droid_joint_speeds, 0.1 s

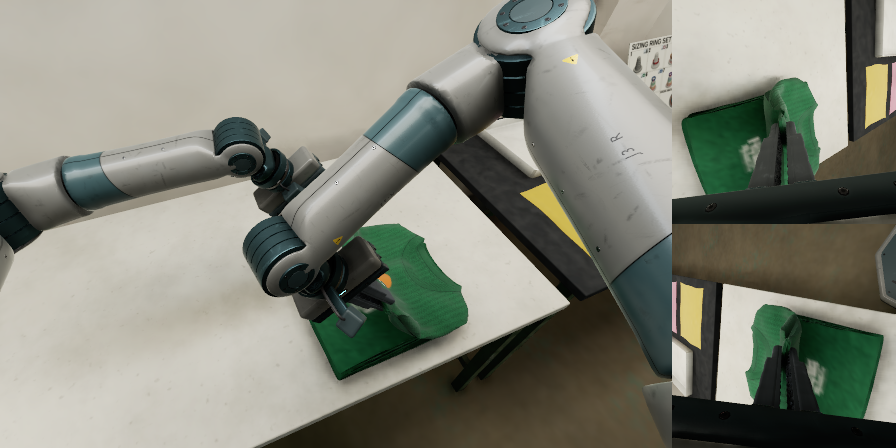R joints 101 -1 -115 125 -89 98 100, 414 -78 233, 24 -54 -81, -33 74 -59, 8. L joints 73 35 -80 110 72 -58 -82, 616 8 234, 24 -54 -81, 33 -74 59, 8. Torso joints 816. Base. Head 0 48. Camera 135 1 739, 67 0 -75, 0 -100 0

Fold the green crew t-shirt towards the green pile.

[0.15, 0.25, 0.05, 0.12, 0.04, 0.03, -0.17, 0.94, 0.15, -0.19, 0.05, -0.13, 0.09, -0.11, 0.07, 0.95, 0.000, 0.000, 0.000, 0.00, 0.00, 0.00]
